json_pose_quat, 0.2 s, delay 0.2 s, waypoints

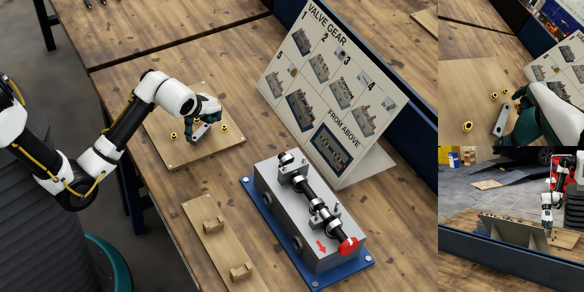R 489 -244 46, 1 0 -100, 97 25 0, 57, tips 16 -2 125, 15 96 125, 6 44 74, -10 40 66, -21 39 60. Base. Camera -161 -1059 1197, 43 48 -76, 75 -66 0
{"arm": {"position": [0.489, -0.244, 0.046], "rotation": [0.003, 0.613, 0.790, 0.000], "gripper": 0.057, "thumb": [0.016, -0.002, 0.125], "index": [0.015, 0.096, 0.125], "middle": [0.006, 0.044, 0.074], "ring": [-0.010, 0.040, 0.066], "little": [-0.021, 0.039, 0.060]}, "base": [0.000, 0.000, 0.000]}

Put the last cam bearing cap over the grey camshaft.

{"arm": {"position": [0.489, -0.244, 0.032], "rotation": [0.003, 0.614, 0.789, 0.001], "index": [0.015, 0.097, 0.125], "ring": [-0.010, 0.041, 0.066]}, "base": [0.001, 0.000, 0.000]}
